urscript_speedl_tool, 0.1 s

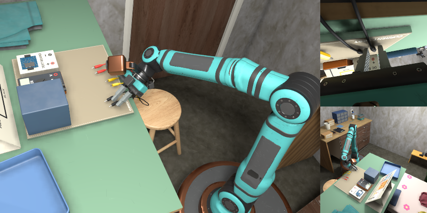R -39 957 793, -60 62 -51, 65 0 -76, 22. Camera 986, 11 77 63, 99 -14 0

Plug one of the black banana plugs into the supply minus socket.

speedl(in_tool([0.000, 0.000, 0.000, 0.00, 0.00, 0.00]), a=5)
rq_move(255)
